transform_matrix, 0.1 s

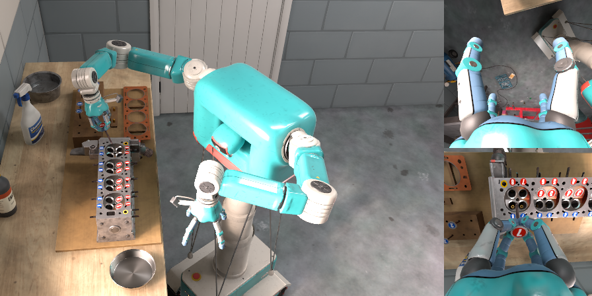R 420 -336 253, -15 16 -97, 97 21 -12, 2, tips 0 -6 121, 6 0 123, 0 9 122, -7 0 122. L 460 278 311, 0 0 -100, 0 -100 0, 126, tips 0 73 123, 73 0 123, 0 -73 123, -73 0 123. Base. Camera 1070 910 1441, -52 -52 -68, -75 66 8
right matrix: -0.187 0.970 -0.154 0.420 0.964 0.211 0.164 -0.336 0.191 -0.118 -0.974 0.253; gripper: 0.002; thumb: 0.000 -0.006 0.121; index: 0.006 0.000 0.123; middle: 0.000 0.009 0.122; ring: -0.007 0.000 0.122
left matrix: 1.000 0.001 -0.002 0.460 0.001 -1.000 -0.001 0.278 -0.002 0.001 -1.000 0.311; gripper: 0.126; thumb: 0.000 0.073 0.123; index: 0.073 0.000 0.123; middle: 0.000 -0.073 0.123; ring: -0.073 0.000 0.123
base: 0.000 0.000 0.000

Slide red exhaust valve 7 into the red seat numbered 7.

right matrix: -0.183 0.969 -0.168 0.422 0.959 0.214 0.188 -0.314 0.218 -0.126 -0.968 0.240; gripper: 0.000; thumb: 0.000 0.002 0.117; index: -0.010 0.000 0.113; middle: 0.000 -0.005 0.114; ring: 0.008 0.000 0.113
left matrix: 1.000 0.001 -0.001 0.460 0.001 -1.000 -0.001 0.278 -0.001 0.001 -1.000 0.311
